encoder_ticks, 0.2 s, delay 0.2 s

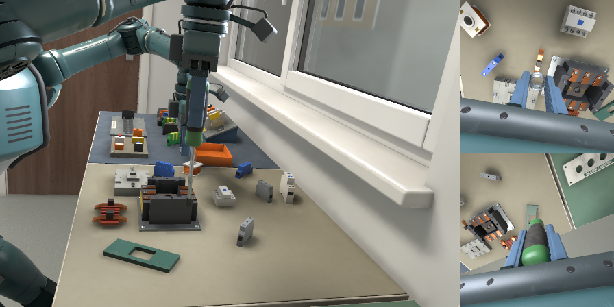R joints 134 46 -105 88 120 -108 -129, 437 -261 272, 0 1 -100, -14 -99 -1, 29. L joints 117 25 -106 95 114 -84 70, 450 78 115, 0 0 -100, 8 -100 0, 24. Torso joints 243. Base. Camera 377 -850 402, 19 94 -29, 98 -16 12
3578,2573,850,3046,3415,816,575,29,3384,2334,836,3133,3349,1094,2845,24,243,0,0,2048

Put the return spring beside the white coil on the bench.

3578,2573,850,3046,3415,817,576,0,3383,2471,807,3122,3314,1059,2704,18,243,0,0,2048
